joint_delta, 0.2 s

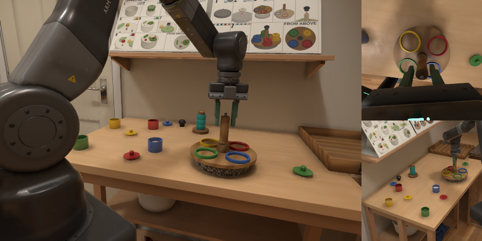R joints 3 36 85 0 59 -40, 550 -90 1002, 0 0 -100, 60 -80 0, 38. Torso joints 496. Base. Camera -36 -376 1168, 76 60 -25, 62 -78 3

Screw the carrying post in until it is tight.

R499501498500503248500 B500500500
